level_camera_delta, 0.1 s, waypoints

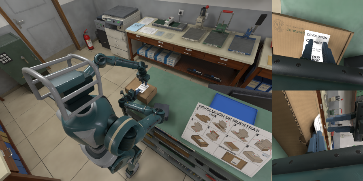R -62 842 700, 60 25 76, 15 -97 20, 0. L -6 817 761, 7 99 7, 78 -1 -62, 25. Base. Camera 1786, -8 76 64, 100 10 0

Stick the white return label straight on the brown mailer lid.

R500500500500499500499 L500526500500499500500 B500500500
